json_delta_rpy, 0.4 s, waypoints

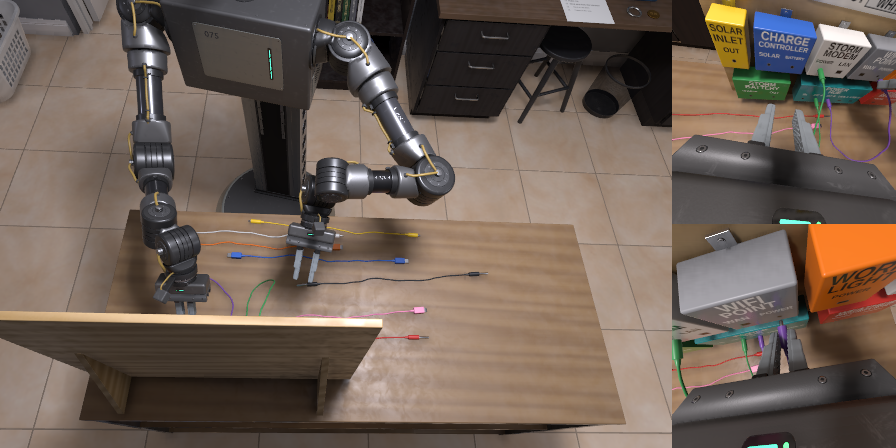R 735 21 185, 56 11 -82, 19 -98 0, 11. L 578 266 223, 82 0 -57, 0 -100 0, 26. Base. Camera 959 351 1261, -46 -3 -89, -20 98 7

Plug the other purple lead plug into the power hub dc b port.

{"right": {"position": {"x": 15.9, "y": 2.4, "z": 0.1}, "grip": 0.00}, "left": {"position": {"x": -0.2, "y": 0.1, "z": 0.1}}, "base": {"forward": 0.1, "left": 0.0, "turn_left": 0.0}}
